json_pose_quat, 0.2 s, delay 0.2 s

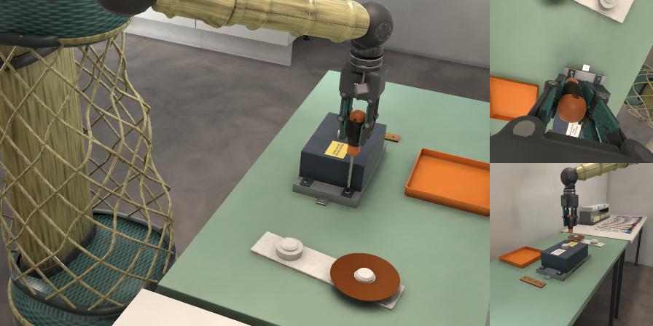R 834 -153 1007, 0 1 -100, -100 7 0, 30. Camera 1088 -1362 1701, -32 78 -54, 92 40 3
{"arm": {"position": [0.834, -0.153, 1.007], "rotation": [0.003, -0.682, 0.732, 0.002], "gripper": 0.030}}

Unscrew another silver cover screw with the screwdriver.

{"arm": {"position": [0.834, -0.152, 1.005], "rotation": [0.002, -0.917, 0.399, 0.001], "gripper": 0.021}}
